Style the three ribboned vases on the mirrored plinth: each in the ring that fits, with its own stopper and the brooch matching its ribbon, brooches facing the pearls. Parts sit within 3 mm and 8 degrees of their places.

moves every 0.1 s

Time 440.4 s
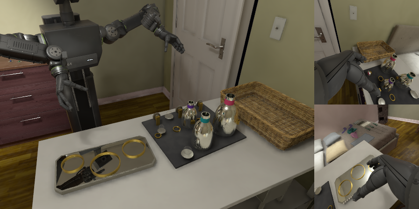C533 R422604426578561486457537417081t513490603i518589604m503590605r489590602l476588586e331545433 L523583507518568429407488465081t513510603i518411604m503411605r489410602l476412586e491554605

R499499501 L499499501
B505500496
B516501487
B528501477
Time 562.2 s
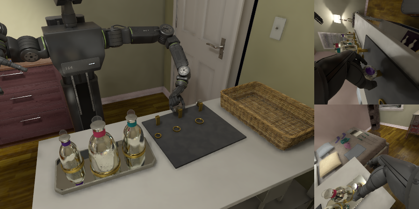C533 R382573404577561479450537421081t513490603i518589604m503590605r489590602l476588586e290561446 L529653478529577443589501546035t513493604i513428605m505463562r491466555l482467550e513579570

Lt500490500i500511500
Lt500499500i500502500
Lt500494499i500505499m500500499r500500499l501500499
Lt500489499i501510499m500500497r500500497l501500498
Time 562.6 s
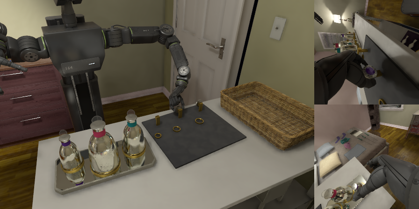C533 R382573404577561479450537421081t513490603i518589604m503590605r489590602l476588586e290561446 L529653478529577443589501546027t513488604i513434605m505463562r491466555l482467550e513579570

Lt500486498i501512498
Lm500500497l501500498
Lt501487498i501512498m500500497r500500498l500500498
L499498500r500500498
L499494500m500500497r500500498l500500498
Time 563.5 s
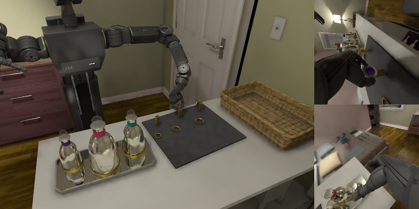C533 R382573404577561479450537421081t513490603i518589604m503590605r489590602l476588586e290561446 L529649478529577443589501546023t513485604i513437605m505463555r492466549l482467545e512579572

L500488501
Lm500499499r500499499l500499499
hold
hold
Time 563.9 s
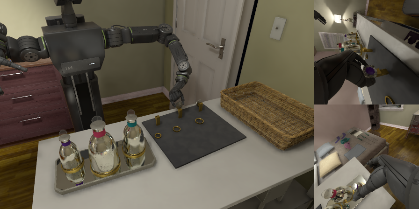C533 R382573404577561479450537421081t513490603i518589604m503590605r489590602l476588586e290561446 L529646478529577443589501546023t513485604i513437605m505462553r492465548l482465543e512579574

L499499500
Lr500499499
hold
L496496499
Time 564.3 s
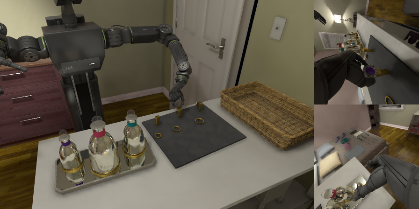C533 R382573404577561479450537421081t513490603i518589604m503590605r489590602l476588586e290561446 L529646478529577443589501546024t513485604i513437605m505462553r492464547l482465543e512579574

L492493496
L481490489501501500500
L469489482
L456488474501502500500
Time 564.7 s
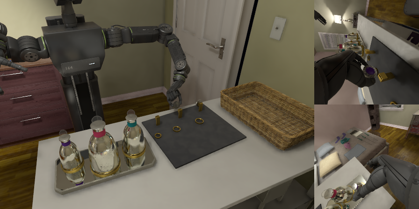C533 R382573404577561479450537421081t513490603i518589604m503590605r489590602l476588586e290561446 L524643475529577444589500546024t513485604i513437605m505462553r492464547l482465543e512579573

L447487469501503500500
L442486466500504501500
L440485465500504501500
L440486464500504501500
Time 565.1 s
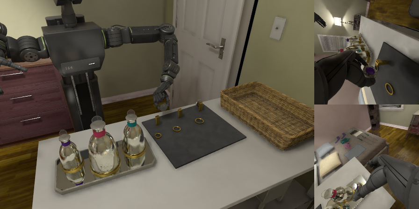C533 R382573404577561479450537422081t513490603i518589604m503590605r489590602l476588586e290561446 L505639464527578443590500543024t513485604i513437605m505462553r492464547l482465543e515577565

L440486464501503501500e510490455
L440485464501503501500e508492451
L440484465500503501500
L440484465500503501500
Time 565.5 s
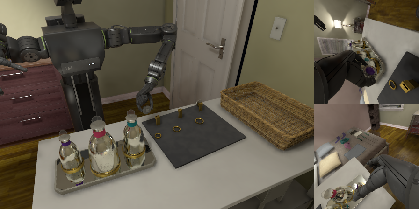C533 R382573404577561479450537422081t513490603i518589604m503590605r489590602l476588586e290561446 L485634451524579444592499539024t513485604i513437605m505462553r492464547l482465543e518573549

L441485465
L439490466500502501500
L438496468500502501500
L437501470
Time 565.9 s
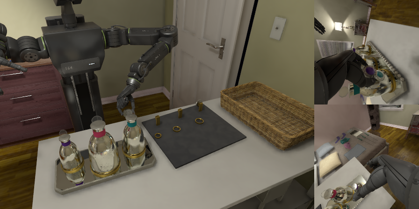C533 R382573404577561479450537422081t513490603i518589604m503590605r489590602l476588586e290561446 L464631439522579443593500536024t513485604i513437605m505462553r492464547l482465543e517572529

L437504471500501501500
L437505472500501500500
L436505472
L437506472500501500500e466516441
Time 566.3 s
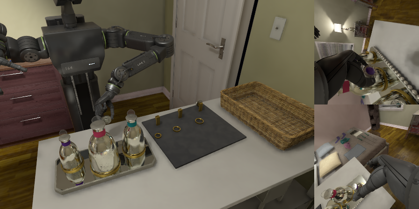C533 R382573404577561479450537422081t513490603i518589604m503590605r489590602l476588586e290561446 L442633429521580444594500535024t513485604i513437605m505462553r492464547l482465543e509579508

L437506472
L440506473
L444506474
L452506478
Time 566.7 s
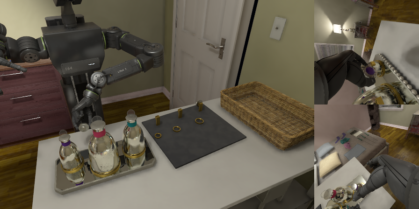C533 R382573404577561479450537422081t513490603i518589604m503590605r489590602l476588586e290561446 L421635419521580444594500534023t513485604i513437605m505462553r492464547l482465543e496584489

L461505481
L473505486
L483505489
L493507491
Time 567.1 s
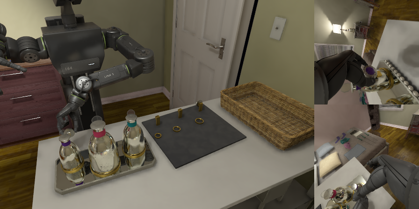C533 R382573404577561479450537422081t513490603i518589604m503590605r489590602l476588586e290561446 L409637413521580444594500535023t513485604i513437605m505462553r492464547l482465543e486587482

L499507493
L502506495
hold
hold
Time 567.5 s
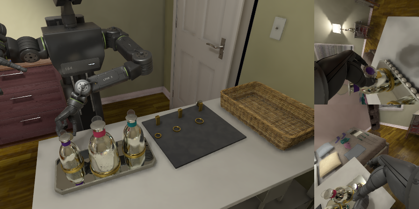C533 R382573404577561479450537422081t513490603i518589604m503590605r489590602l476588586e290561446 L409639410521580443594500535023t513485604i513437605m505462553r492464547l482465543e484589481

hold
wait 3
L502499502
hold
hold
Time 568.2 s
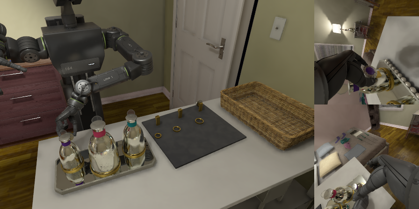C533 R382573404577561479450537422081t513490603i518589604m503590605r489590602l476588586e290561446 L409639410521580443594500534023t513485604i513437605m505462553r492464547l482465543e484589481

hold
hold
L501503499500501501500
L502507496501501502500
L503510494502502502500
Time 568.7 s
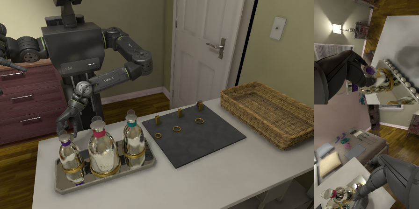C533 R382573404577561479450537422081t513490603i518589604m503590605r489590602l476588586e290561446 L410640409519580444594501534023t513485604i513437605m505462553r492464547l482465543e484589481

L504511493502501502500
L503509493
L502508495
L501508497
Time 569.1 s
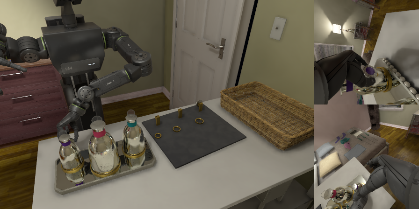C533 R382573404577561479450537422081t513490603i518589604m503590605r489590602l476588586e290561446 L410644407518582445594502533023t513485604i513437605m505462553r492464547l482465543e483590480

L500509500
L500509501
L500508501
L500506501
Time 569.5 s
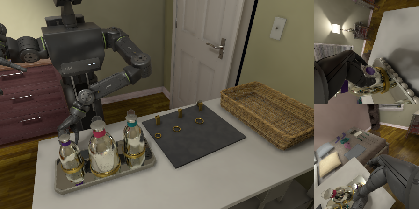C533 R382573404577561479450537422081t513490603i518589604m503590605r489590602l476588586e290561446 L410647406518582445594502533023t513485604i513437605m505462553r492464547l482465543e483592480

hold
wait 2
L500499502t500491499i501509499
L500499502499500500500t500497500i500503500
Lt500501500i500499500
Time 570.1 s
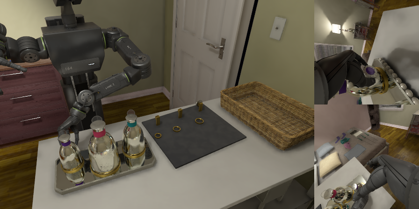C533 R382573404577561479450537422081t513490603i518589604m503590605r489590602l476588586e290561446 L410648406518581445594502533024t513486605i513436605m505462553r492464547l482465543e482593481

Lt500501500i500499500
Lt500502500i500498500
L500498502t500502500i500498500
L499493505t500505500i500495500m500500501r500501501l500500501e501492499
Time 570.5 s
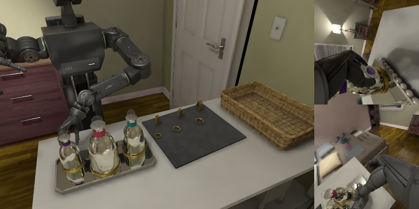C533 R382573404577561479450537422081t513490603i518589604m503590605r489590602l476588586e290561446 L410648407518581444594502533027t513488605i512434605m505462553r492464547l482465543e483593481

L498487510t500510500i500490500m500501504r500500503l500500502e503490500
L501482515t500514500i500485500m500500505r500501503l500501502
L507480520t500514500i500486500m500500505r500503504l501502505
L521480527m500500505r500502503l500501503
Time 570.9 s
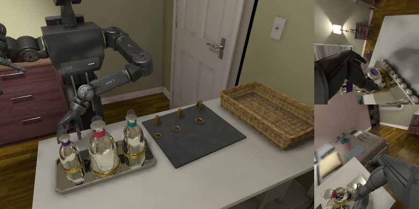C533 R382573404577561479450537422081t513490603i518589604m503590605r489590602l476588586e290561446 L410643411518581444594502533050t513502605i512418606m505462558r492466551l482466546e485590482

L535482533m500501504r500501503l500500503
L547485538m500501503
L554487540r500500502
L557488540r500500502l501501502
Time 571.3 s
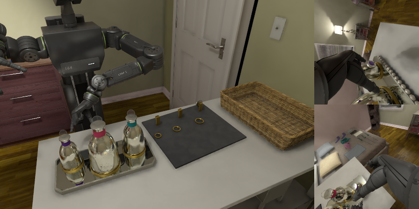C533 R382573404577561480450537421081t513490603i518589604m503590605r489590602l476588586e290561446 L424637422518581444594502533054t513506605i512415605m505464562r492467554l482466549e499586494

L558490539
L558491539501499500500e535478559
L559492539e530476561
Re501500499 L559492539e525476564
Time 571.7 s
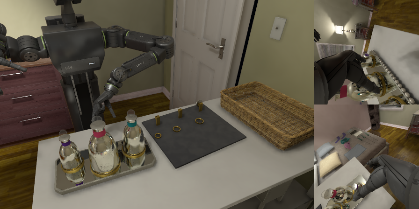C533 R382573404577561480450537421081t513490603i518589604m503590605r489590602l476588586e290561446 L444634435518581444594502533054t513506605i512415605m505464562r492467555l482467550e512579514

L559493538500499500500e519478567
L559493538e513478567
L560495539500498499500e508482569
L559498539
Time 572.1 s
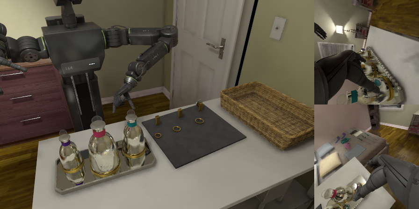C533 R382573404577561479450537421081t513490603i518589604m503590605r489590602l476588586e290561446 L464632448519581444594502534054t513506605i512415605m505464562r492467555l482467550e518572537

L559501539499498499500
L558505538499498500500
L559508538499498500500
L560510537500498499500
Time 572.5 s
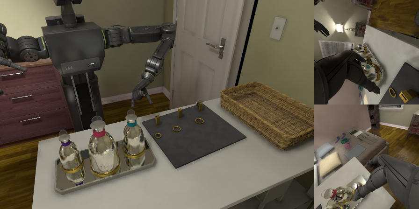C533 R382573404577561479450537421081t513490603i518589604m503590605r489590602l476588586e290561446 L484633461520580444593502536054t513506605i512415605m505464562r492467555l482467550e516575560

L561510536500497499500
L561510535499497499500
L562509535499497499500
L562509535499497499500
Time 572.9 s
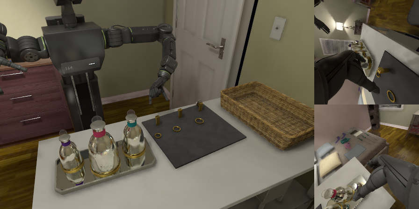C533 R382573404577561479450537421081t513490603i518589604m503590605r489590602l476588586e290561446 L505636473522579443592501539054t513506605i512415605m505464562r492467555l482467550e511579575

L562509535499497498500
L561509535499497498500
L561509535499497498500
L561508534499497499500
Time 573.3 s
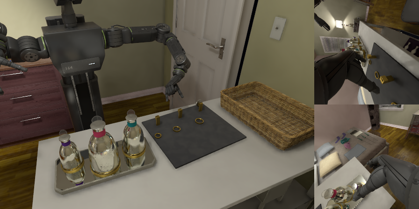C533 R382573404577561479450537421081t513490603i518589604m503590605r489590602l476588586e290561446 L526639484525578443591501541054t513506605i512415605m505464562r492467555l482467550e509580580

L561509534499497499500
L558509532499497498500
L553508529499497498500
L544506523
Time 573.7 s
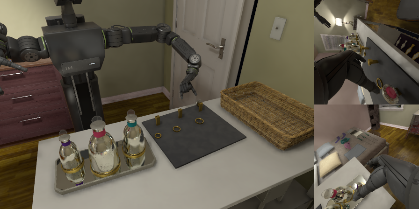C533 R382573404577561479450537421081t513490603i518589604m503590605r489590602l476588586e290561446 L546642495527577442590501544054t513506605i512415605m505464562r492467555l482467550e510580578

L534505517500498499500
L523505510500498499500
L514505504
hold
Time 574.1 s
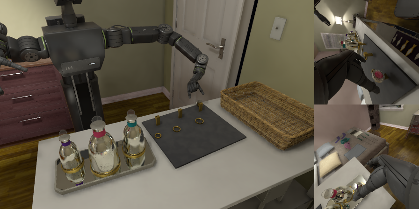C533 R382573404577561479450537421081t513490603i518589604m503590605r489590602l476588586e290561446 L556644499529577442589501545054t513506605i512415605m505464562r492467555l482467550e512579574

hold
hold
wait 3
L498499500
hold
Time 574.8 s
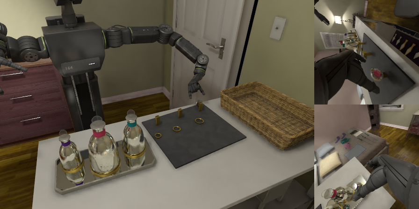C533 R382573404577561479450537421081t513490603i518589604m503590605r489590602l476588586e290561446 L556645499529577443589500546054t513506605i512415605m505464562r492467555l482467550e512579573

hold
hold
L501505497t500498500i500503500
L502511494t500492500i500509500
L504516490501501499500t500494501i500506501
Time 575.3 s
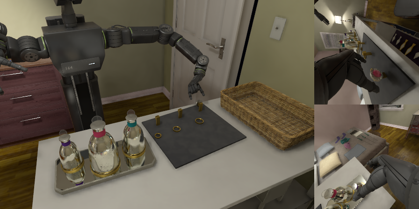C533 R382573404577561479450537421081t513490603i518589604m503590605r489590602l476588586e290561446 L557646498529577443589500546049t513503605i512420605m505464562r492467555l482467550e513580572

L505518488t500494501i500505501m500500499r500499499l500500499
L505516488t500500499i500501500m500500501r500499500
L504512491500500500500t500500499i500501499m500500501
L502507495t500500499i500501499r500500501
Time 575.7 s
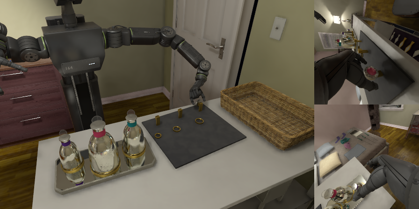C533 R382573404577561479450537422081t513490603i518589604m503590605r489590602l476588586e290561446 L559652494529577443589500545043t513499605i512424606m505464563r492466555l482467550e515582565

Lt500496500i500502500l500500501
L499500500t500495500i500504500m500500499l500500501
Lt500499500i500501500
Lt500498500i500502500
Lt499500500i500499500
Lt500496500i500505500
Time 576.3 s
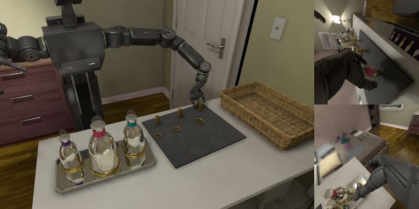C533 R382573404577561479450537421081t513490603i518589604m503590605r489590602l476588586e290561446 L559653494529577443589500545037t513495605i513427605m505464562r492466556l482467550e515583564

Lt500491500i500511500
Lt500489500i500512500
Lt500491500i500505500
Lt500502500
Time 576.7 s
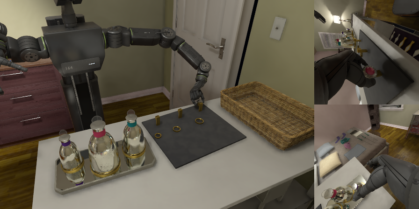C533 R382573404577561479450537421081t513490603i518589604m503590605r489590602l476588586e290561446 L559653494529577443589500545025t513487605i512436606m505464562r492466556l482467550e515583564

Lt501498499i501507499r500500499l500500499
Lt500493499i501512498m500500498r500500497l500500498
Lt500488498i501512497m500500497l501500498
L499497501i501511498l501500498
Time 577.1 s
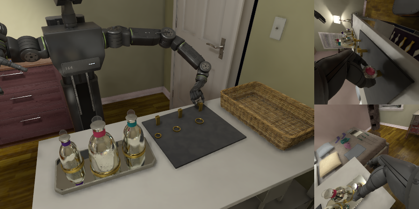C533 R382573404577561479450537421081t513490603i518589604m503590605r489590602l476588586e290561446 L559653494529577443589500545024t513488604i513438605m505464560r492466553l482467548e515583564

L499494501t501487498i501512498m500500497r500500498l501500498
L499489501r500500498
L499485500m500500497r500500498l500500498
L499483500i502513497r500500498l500500498
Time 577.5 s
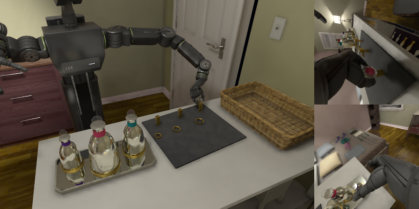C533 R382573404577561479450537421081t513490603i518589604m503590605r489590602l476588586e290561446 L559650494529577443589500545024t513487604i512438605m505464556r492466551l483467546e515582565

L499484501
L499488501m500500498r500500498l500499498
hold
hold
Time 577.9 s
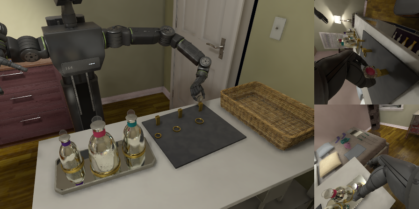C533 R382573404577561479450537421081t513490603i518589604m503590605r489590602l476588586e290561446 L559646494529577443589500545024t513487604i513439605m505464554r492466549l482466544e514581567

Lm500499498r499499499l500499499
hold
hold
L497496499
L493493496r500499499l500499499
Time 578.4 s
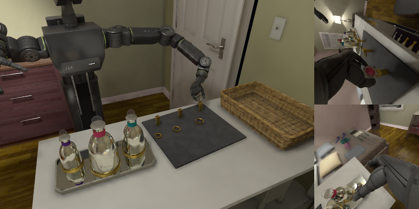C533 R382573404577561479450537421081t513490603i518589604m503590605r489590602l476588586e290561446 L559646493529577443589500545024t513487604i513439605m505463553r491465548l482465543e514581567

L483490489
L471488482500501500500
L459487474501502500500
L451485469
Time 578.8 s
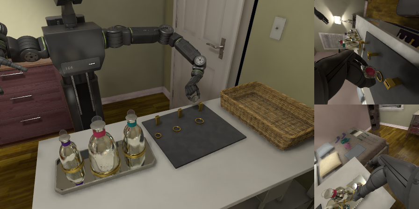C533 R382573404577561479450537421081t513490603i518589604m503590605r489590602l476588586e290561446 L549642487529577443590499544024t513487604i513439605m505463553r491465547l482465543e513580571

L446484465501502501500
L444484465500502501500
L442485465500503501500
L442485465500503501500
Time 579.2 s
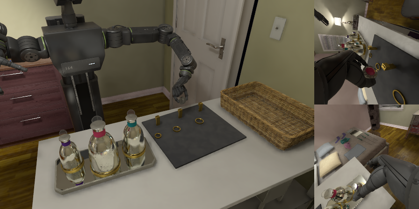C533 R382573404577561479450537422081t513490603i518589604m503590605r489590602l476588586e290561446 L530637474527578444591499542024t513487604i513439605m505463553r491465547l482465543e513579572

L442486465501503501500
L442487466
L441489467501502501500e508497478
Re501499500 L440491469500502501500e508495474
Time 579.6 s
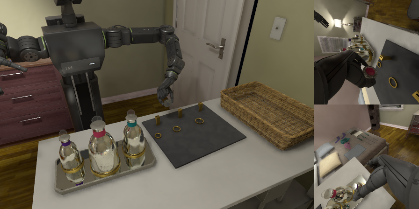C533 R382573404577561479450537422081t513490603i518589604m503590605r489590602l476588586e290561446 L510633462525579444592499540024t513487604i513439605m505463553r491465547l482465543e514579567

L439494470500502501500
L439497470500502501500
L440499469
L440500467500502501500
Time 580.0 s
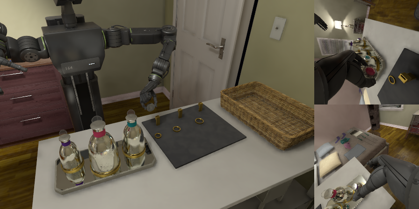C533 R382573404577561479450537422081t513490603i518589604m503590605r489590602l476588586e290561446 L489632452524579444592499538024t513487604i513439605m505463553r491465547l482465543e517577555

L441499465
L442498463e499494438
L443496462500501500500
L444496461
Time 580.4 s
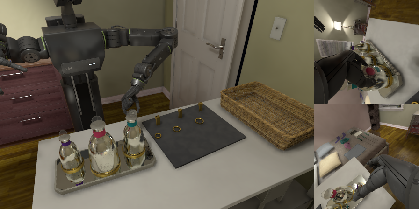C533 R382573404577561479450537422081t513490603i518589604m503590605r489590602l476588586e290561446 L469632439523580444593499537024t513487604i513439605m505463553r491465547l482465543e518575534

L445496461
L446496461500500501500
L450496462
L454496465
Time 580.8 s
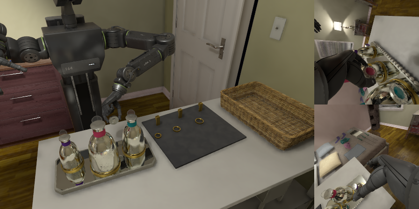C533 R382573404577561479450537422081t513490603i518589604m503590605r489590602l476588586e290561446 L451631425522580444593499536024t513487604i513439605m505463553r491465547l482465543e512577513

L461497470
L468498475
L478500481
L487501486
